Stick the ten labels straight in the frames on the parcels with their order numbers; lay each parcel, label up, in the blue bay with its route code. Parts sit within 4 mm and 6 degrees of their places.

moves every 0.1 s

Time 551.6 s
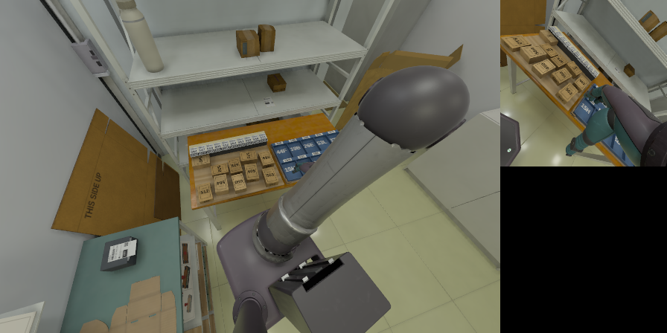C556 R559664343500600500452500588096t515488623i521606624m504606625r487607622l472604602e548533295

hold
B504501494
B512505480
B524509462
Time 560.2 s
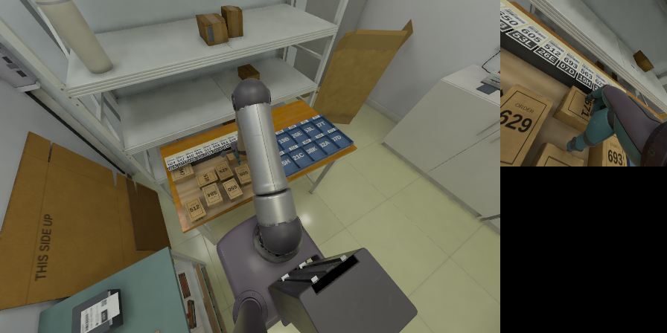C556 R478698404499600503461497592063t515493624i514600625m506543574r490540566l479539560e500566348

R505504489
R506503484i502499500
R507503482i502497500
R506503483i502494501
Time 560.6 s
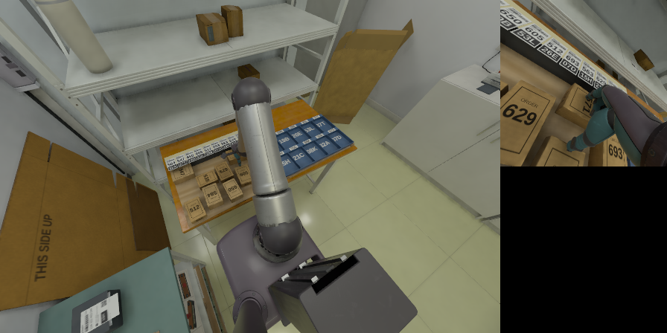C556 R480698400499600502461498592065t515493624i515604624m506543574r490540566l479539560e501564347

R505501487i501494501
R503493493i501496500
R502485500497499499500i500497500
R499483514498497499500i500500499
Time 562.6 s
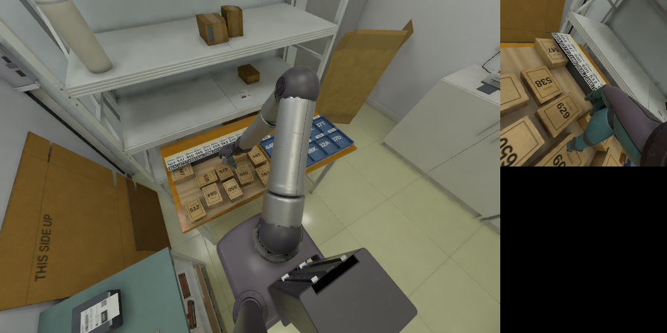C556 R469684381501600500418501557063t515493624i515599626m506543574r490540566l479539560e528556342

R485501468500475501500
R485500468500475501500
R485500468500476500500
R485500468500476500500
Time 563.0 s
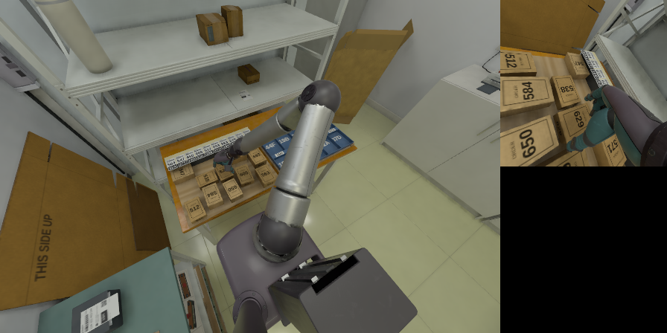C556 R464685372500600500406501535063t515493624i515599626m506543574r490540566l479539560e544565346

R485500468500476501500
R485500467500475501500
R485500467500475501500e528549511
R485501467500475500500
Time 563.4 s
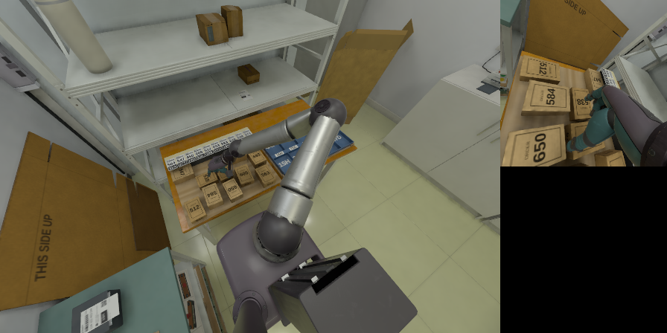C556 R458685360500600500400500503063t515493624i515599626m506543574r490540566l479539560e556580349

R484501467500476500500
R484501467499475500500
R484501467499475500500
R485501467499475500500
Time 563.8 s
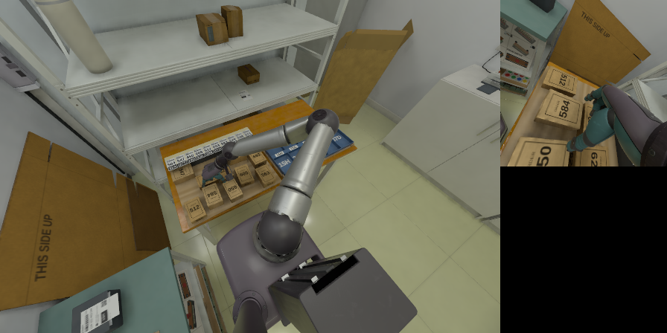C556 R453685349500600500403500474063t515493624i515599626m506543574r490540566l479539560e557592353

R486501469500477500500
R490500477500484500500
hold
hold
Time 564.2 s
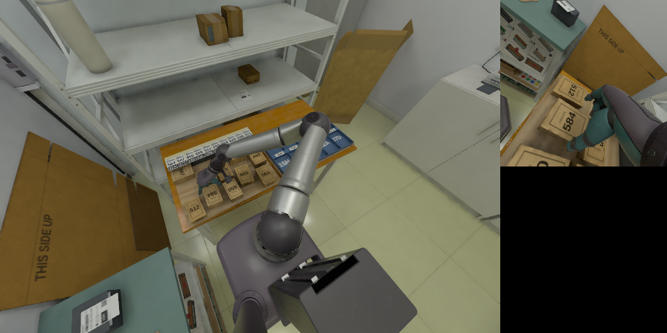C556 R450686342500600500409501458063t515493624i515599626m506543574r490540566l479539560e554597356

R500500498
hold
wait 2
R501513500e501513502
R501526500e496520505
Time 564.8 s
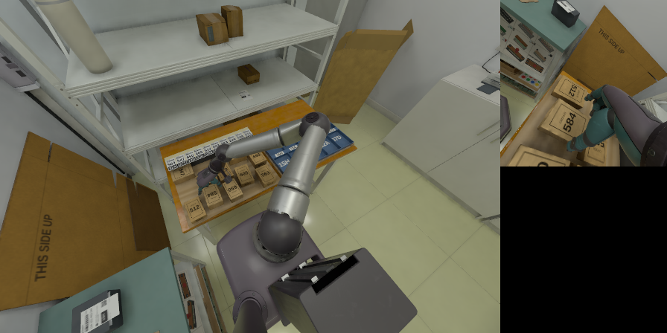C556 R450686342500600500409500458063t515493624i515599626m506543574r490540566l479539560e554598357

R501535500500499500500e496525506
R501534500e494521506
R501528499
R500520499
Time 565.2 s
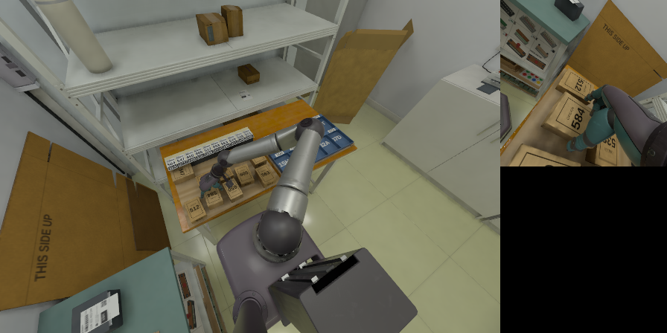C556 R450698342500600500410500457063t515493624i515599626m506543574r490540566l479539560e552606358

R500512499
hold
hold
hold
Rt500506500i500498500
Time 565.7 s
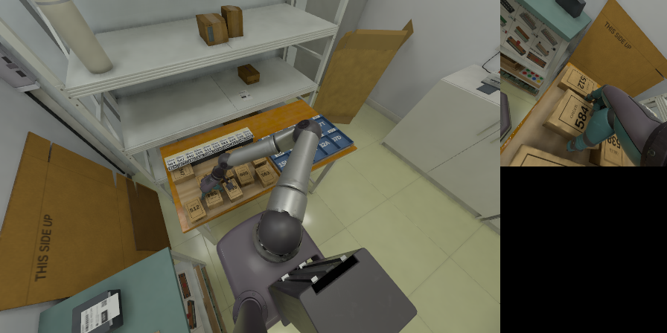C556 R450701342500600500410500457063t515493624i515599626m506543574r490540566l479539560e551607359

Ri500498500
Rt500505500i500499499
Rt500505500i500506498
Rt500502500i500506498
Rt500507501i500499500m500500499r500500499l500500499
Rt500513501i500492502m500500497r500500497l500500497
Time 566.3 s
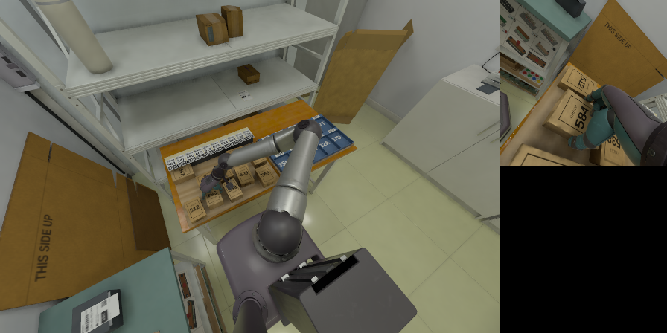C556 R450701342500600500410500457055t515500624i515597626m506543574r490540566l479539560e551607359

Rt500517501i500488502
R501496499i500490501m500500497r500500497l501500497
R500479499i500490501m500500497r500500497l501501497
R500460497i500489501m500500497r500500497
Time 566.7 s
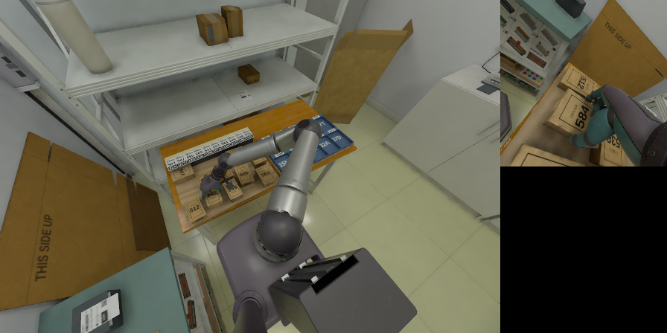C556 R450700342501600500410500457050t515504625i515594627m506543570r490540562l479539556e551606359

R501451487t501515500i500488502m500500497r500500497l500500498
R502456476500502500500m500500497r500500497l500500498e506465491
R502471477500509500500e500463491
R501486486500517500500t501514500m500500497r500501498l500501498e490455491
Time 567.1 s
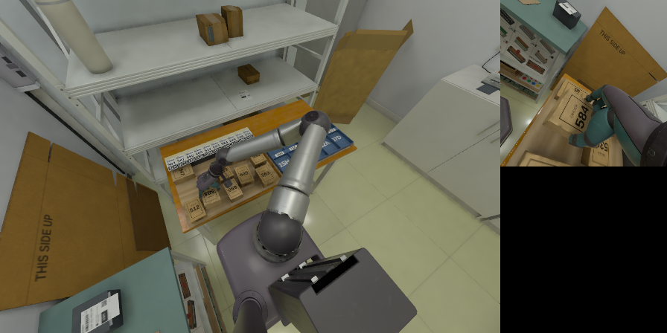C556 R450685337500600500409500460051t515503625i515595627m506543567r491540559l479540553e553594356

R501495495500522500500e476443489
R500499498500524500500e452425483
R501500497499522500500t500516500m500501498r499501499l500501499
R500499497499520501500e402410460
